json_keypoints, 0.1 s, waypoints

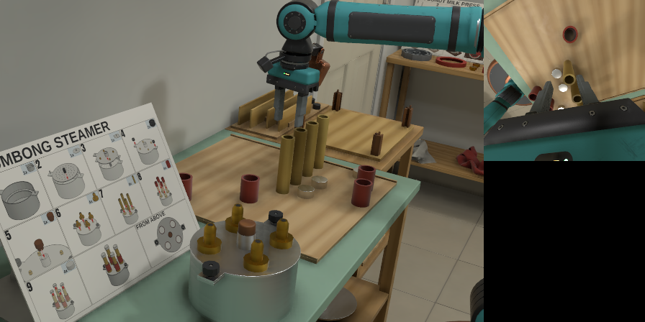R 589 134 1021, 0 1 -100, 99 -17 -1, 46. Camera -23 1442 1514, 45 -81 -39, -86 -51 7
{"arm": {"points": [590.0, 132.6, 1141.1, 556.7, 139.1, 1021.3, 622.0, 128.0, 1020.9]}}

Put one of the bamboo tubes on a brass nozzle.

{"arm": {"points": [594.1, 116.9, 1127.9, 561.4, 122.4, 1007.9, 626.6, 111.0, 1007.9]}}
